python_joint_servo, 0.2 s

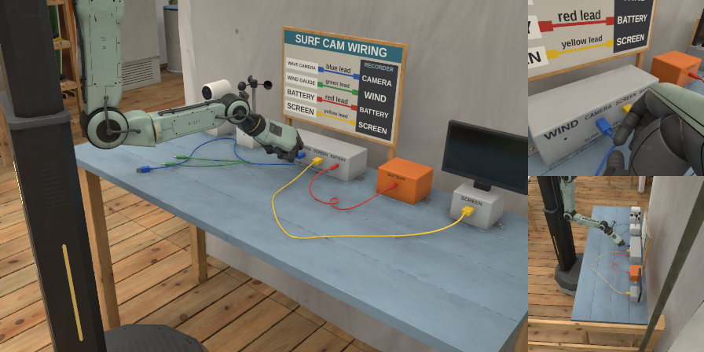R joints 1 -13 107 1 -47 45, 552 38 863, 31 44 -84, 82 -58 0, 1, tips 22 42 128, 24 71 130, 8 52 90, -13 49 80. Torso joints 747. Base. Camera -219 -1259 1491, 43 80 -42, 88 -48 0
arm.servo_j([0.015, -0.219, 1.870, 0.017, -0.818, 0.790])
arm.gripper.move(0.001)
arm.move_thumb(0.022, 0.042, 0.128)
arm.move_index(0.024, 0.071, 0.130)
arm.move_middle(0.008, 0.052, 0.090)
arm.move_ring(-0.013, 0.049, 0.080)
torso.move(0.747)
base.move(0.000, 0.000, 0.000)

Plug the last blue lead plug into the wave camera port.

arm.servo_j([0.106, -0.200, 1.855, 0.275, -0.859, 0.452])
arm.move_index(0.024, 0.071, 0.131)
